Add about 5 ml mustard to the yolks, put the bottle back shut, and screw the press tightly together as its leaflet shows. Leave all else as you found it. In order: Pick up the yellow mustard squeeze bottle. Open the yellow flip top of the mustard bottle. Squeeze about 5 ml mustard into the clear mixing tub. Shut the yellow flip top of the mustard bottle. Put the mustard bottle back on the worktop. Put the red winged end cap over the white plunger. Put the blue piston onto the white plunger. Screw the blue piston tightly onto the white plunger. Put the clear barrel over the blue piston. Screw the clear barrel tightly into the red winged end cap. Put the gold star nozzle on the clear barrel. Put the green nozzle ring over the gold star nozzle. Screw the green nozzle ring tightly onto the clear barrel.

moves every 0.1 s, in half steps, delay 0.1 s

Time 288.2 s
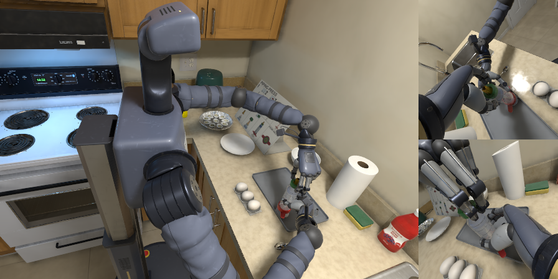C537 R595673392463547580591500542040t515519624i523574625m506575625r490543556l478542551e533656287 L594651393499600501471499596050t515486624i524421625m506420625r490460564l478460557e538605473

L498498498498420500500r500500502l500500502
L498498498498424500500r500500502l500500502
L498500500500424500500e497492506
L498502500500418500500e504538488
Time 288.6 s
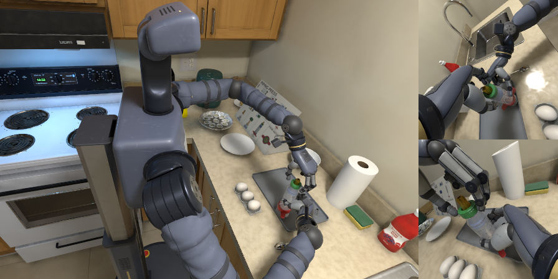C537 R595673392463547580591500542040t515519624i523574625m506575625r490543556l478542551e533656287 L594651392499600500428499569050t515486624i524421625m506420625r490460566l478460559e535600478

L500500498500410500500e510552475
L502498498500402500500l501501501
L500500498502398500500t500497500i500502500m500503500
L500500498502410500500t500489500i500511500m500511500
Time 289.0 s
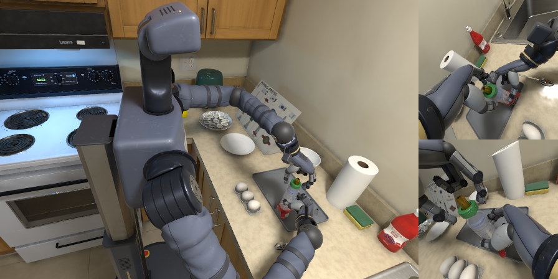C537 R595673392463547580591500542040t515520624i523574625m506575625r490543556l478542551e533656287 L594651392499600499400500505049t515486624i524421625m506421625r490460566l479461560e539607469

L500500498502426500500t500488500i500512500m500512500
L500500500502454500500t500498500i500501500m500501500
Lt501494499i499501500m500502499r500500498l500500499
Lt502486496i499504498m500505497r500500497l500500497
